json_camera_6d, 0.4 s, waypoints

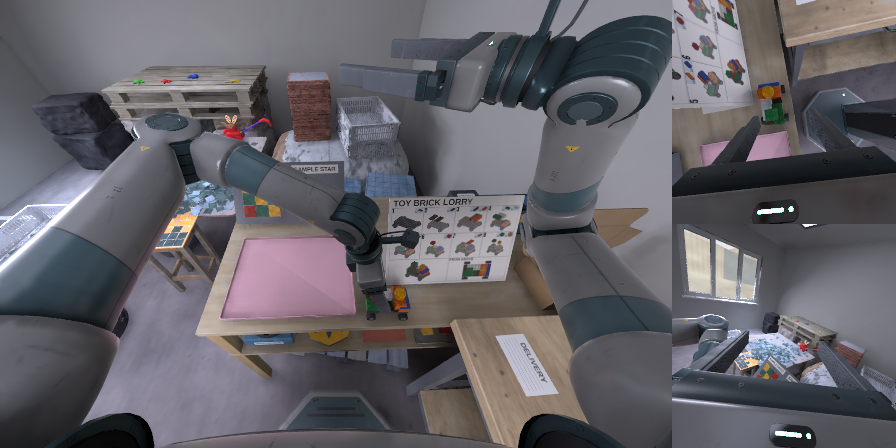R 61 -250 343, -76 -42 49, 64 -62 46, 128. L 112 158 550, 32 64 70, 0 74 -67, 90. Head 0 47. Camera 712, 0 -68 -74
{"right": {"position": [0.061, -0.250, 0.343], "rotation": [-0.110, -0.659, -0.744, 0.636, -0.622, 0.457], "gripper": 0.128}, "left": {"position": [0.112, 0.158, 0.550], "rotation": [0.947, -0.214, -0.237, -0.002, 0.739, -0.674], "gripper": 0.090}, "head": [0.001, 0.822]}

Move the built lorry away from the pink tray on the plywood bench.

{"right": {"position": [0.061, -0.250, 0.343], "rotation": [-0.111, -0.659, -0.744, 0.637, -0.622, 0.456], "gripper": 0.128}, "left": {"position": [0.089, 0.164, 0.525], "rotation": [0.950, -0.210, -0.233, -0.003, 0.736, -0.677], "gripper": 0.090}, "head": [0.002, 0.822]}
